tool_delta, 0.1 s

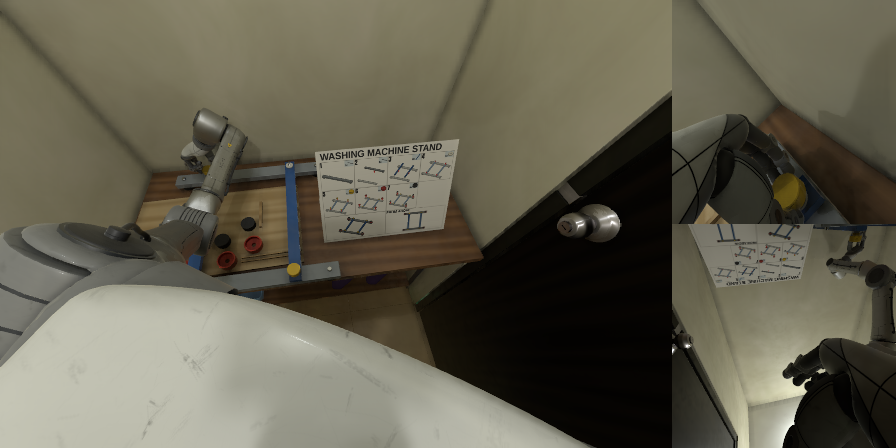R 281 527 -152, 49 -82 28, -60 -9 80, 104, tips 9 -10 133, 25 112 135, 7 113 135, -11 113 131. L -477 639 634, -1 100 0, 100 1 -9, 34, tips 14 -25 134, 25 -75 135, 7 -75 135, -11 -44 71. Base. Camera 719, 0 85 53, 100 0 0

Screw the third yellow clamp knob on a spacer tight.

R500500500500500500500t500500500i500500500m500500500r500500500 L500499500500500515496t500500500i500502500m500505500r500500499 B500500500
